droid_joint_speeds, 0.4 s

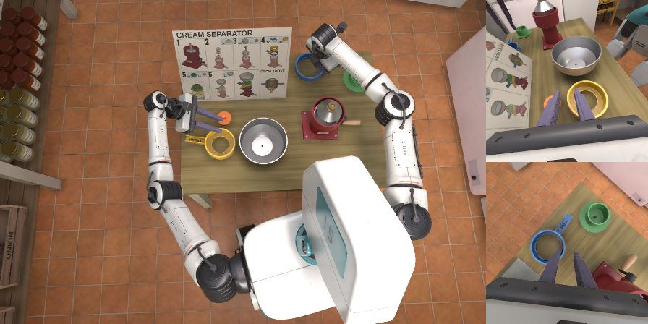R joints 86 23 -91 46 -105 87 96, 644 -300 852, 7 -23 -97, -95 -32 1, 34. L joints 59 22 -41 45 -89 98 -96, 544 134 829, -24 -68 -69, -94 34 -1, 34. Torso joints 328. Base. Camera 123 156 1979, 22 -6 -97, -28 -96 0

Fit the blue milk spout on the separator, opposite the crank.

[-0.12, -0.14, -0.02, -0.29, -0.03, -0.15, -0.11, 0.74, 0.06, -0.05, -0.03, -0.17, -0.03, 0.03, -0.12, 0.74, 0.000, 0.000, 0.000, 0.000]
